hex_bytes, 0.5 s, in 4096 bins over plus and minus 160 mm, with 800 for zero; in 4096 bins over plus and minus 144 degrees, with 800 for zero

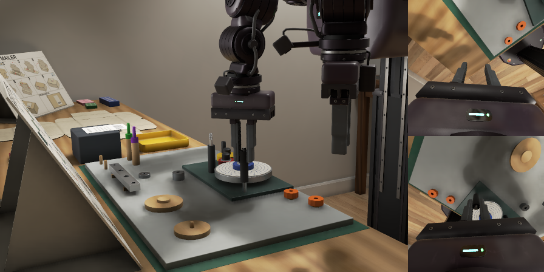R 68 246 891, 0 100 1, -94 0 35, 15. L 198 178 703, 0 100 0, 35 0 94, 42. Base. Camera 342, -1 23 97, 100 3 0

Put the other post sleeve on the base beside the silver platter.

8037FF8EC8007FD801BB38008008008008008009EC800800800
